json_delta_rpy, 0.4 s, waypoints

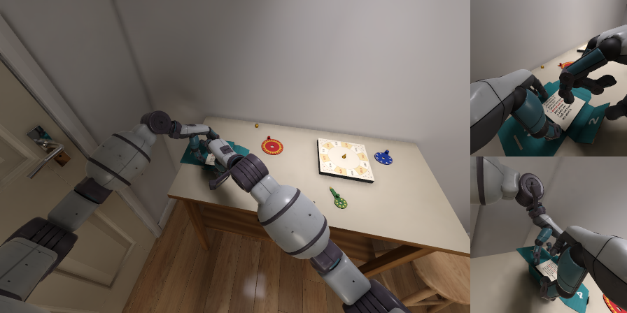R 647 195 66, 28 36 -89, 76 49 43, 37, tips 22 19 142, 22 98 145, 8 55 93. L 728 235 26, -10 -38 -92, -86 49 -11, 51, tips 25 -10 153, 23 -109 155, 8 -54 91. Base. Head 11 49. Camera 189 15 640, 65 13 -75, 20 -98 0

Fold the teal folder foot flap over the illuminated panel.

{"right": {"position": {"x": -21.8, "y": -8.8, "z": -13.1}, "rotation": {"roll": 0.5, "pitch": -1.9, "yaw": -6.0}, "grip": 0.32, "thumb": {"thumb_x": -0.6, "thumb_y": -1.1, "thumb_z": 0.8}, "index": {"index_x": -0.1, "index_y": -0.2, "index_z": -0.4}, "middle": {"middle_x": 0.0, "middle_y": 0.3, "middle_z": -0.4}}, "left": {"position": {"x": -1.6, "y": -0.7, "z": -14.2}, "rotation": {"roll": 0.4, "pitch": 0.7, "yaw": -0.2}, "grip": 0.50, "thumb": {"thumb_x": -3.1, "thumb_y": 6.2, "thumb_z": 0.1}, "index": {"index_x": -0.9, "index_y": -2.5, "index_z": 0.3}, "middle": {"middle_x": 0.0, "middle_y": 0.0, "middle_z": -0.5}}, "base": {"forward": 0.0, "left": -0.1, "turn_left": 0.0}}
